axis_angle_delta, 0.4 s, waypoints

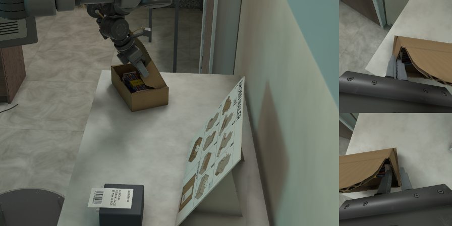R 492 -124 155, 48 0 -87, 6 -100 4, 22. L 499 93 153, 48 -1 -87, -10 -99 -4, 2. Base. Camera -102 -1604 1010, 36 76 -54, 91 -41 3

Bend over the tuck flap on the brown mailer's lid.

right position: -1.4 -1.4 5.2; rotation: 0.52 0.32 -0.79 15.9
left position: -0.1 0.0 0.0; rotation: -0.91 -0.41 -0.05 0.2; gripper: 0.0
